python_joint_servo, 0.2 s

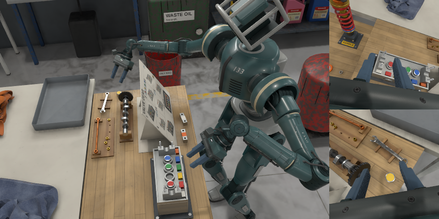R joints 12 55 11 74 -98 71 -49, 506 -536 129, 61 31 -73, 45 -89 -1, 59. L joints 22 72 0 136 -115 76 35, 444 301 331, 75 -15 -65, -20 -98 0, 36. Torso joints 432. Base. Camera 766 950 1257, -25 -69 -68, -92 38 -5
right.servo_j([0.201, 0.962, 0.189, 1.286, -1.715, 1.233, -0.853])
right.gripper.move(0.059)
left.servo_j([0.376, 1.263, -0.002, 2.372, -2.012, 1.334, 0.616])
left.gripper.move(0.036)
torso.move(0.432)
base.move(0.000, 0.000, 0.000)

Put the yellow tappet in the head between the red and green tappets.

right.servo_j([0.229, 0.920, 0.141, 1.175, -1.712, 1.196, -0.968])
left.servo_j([0.372, 1.263, 0.000, 2.372, -2.012, 1.333, 0.615])
